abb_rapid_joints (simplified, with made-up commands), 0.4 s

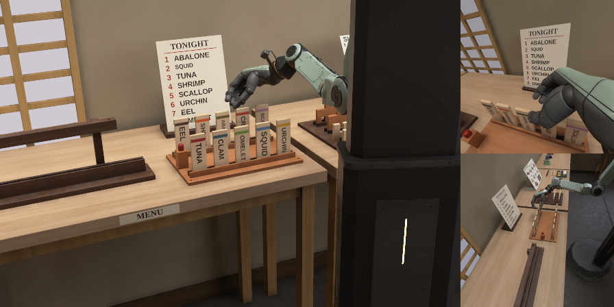R joints -19 14 86 41 -60 2, 592 359 157, -22 64 -74, 93 38 6, 32, tips 19 30 149, 27 82 150, 5 82 150, -16 82 145. Torso joints 826. Camera -1300 333 757, 92 2 -38, 1 -100 -4
MoveAbsJ [-18.6,14.2,85.9,41.5,-60.4,2.4], v10, fine, tool0;
g_MoveTo 32.1;
Set_thumb [19.3,30.4,148.7];
Set_index [27.4,81.7,149.8];
Set_middle [5.3,81.7,150.1];
Set_ring [-16.1,82.4,145.5];
Set_torso [825.8];

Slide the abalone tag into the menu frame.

MoveAbsJ [-22.2,13.6,79.1,42.6,-52.6,-0.3], v150, fine, tool0;
g_MoveTo 16.9;
Set_thumb [19.4,38.5,148.8];
Set_index [27.3,73.9,149.9];
Set_middle [5.4,72.1,150.2];
Set_ring [-16.1,74.1,145.5];
